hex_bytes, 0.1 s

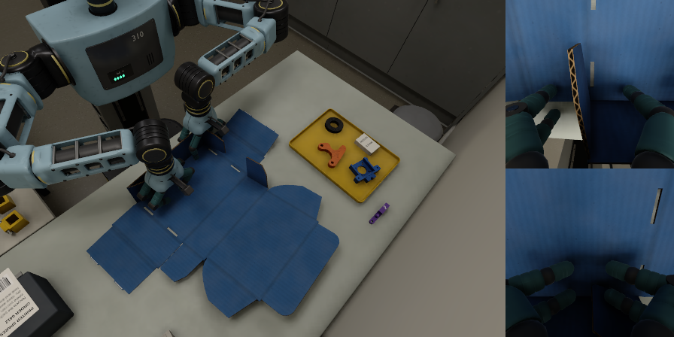R -166 729 355, 0 100 0, -63 -1 -78, 32, tips 19 -24 109, 19 24 109, -19 25 109, -19 -24 109. L -95 723 513, 1 100 -1, -63 0 -78, 81, tips 19 49 131, 19 -49 131, -19 -48 131, -19 49 131. Base. Camera 739, 5 86 51, 100 -6 0

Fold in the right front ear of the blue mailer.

8718617FF800800800B71800800800800800800800800800800800800800800800800800800480800800800800800800800800800800800800800800800
